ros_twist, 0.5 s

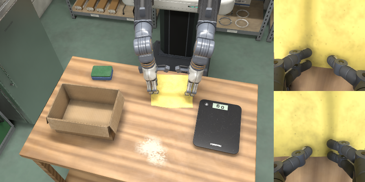R 621 14 18, 3 16 -99, 99 13 5, 25, tips 0 -21 145, 12 21 146, -12 21 146. L 599 163 18, 7 -14 -99, -99 -15 -5, 25, tips 0 22 145, 12 -21 147, -12 -21 146. Camera 1315 209 991, -54 -22 -81, -27 96 -9

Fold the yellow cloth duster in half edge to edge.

right_twist: {linear: {x: -0.011, y: -0.001, z: 0.003}, angular: {x: 0.01, y: -0.02, z: 0.00}}
right_gripper: {position: 0.012}
right_thumb: {thumb_x: 0.000, thumb_y: 0.016, thumb_z: -0.002}
right_index: {index_x: 0.000, index_y: -0.016, index_z: 0.000}
right_middle: {middle_x: 0.000, middle_y: -0.013, middle_z: 0.000}
left_twist: {linear: {x: -0.010, y: -0.001, z: 0.000}, angular: {x: 0.00, y: -0.03, z: 0.00}}
left_gripper: {position: 0.010}
left_thumb: {thumb_x: 0.000, thumb_y: -0.016, thumb_z: -0.001}
left_index: {index_x: 0.000, index_y: 0.019, index_z: 0.000}
left_middle: {middle_x: 0.000, middle_y: 0.016, middle_z: -0.001}
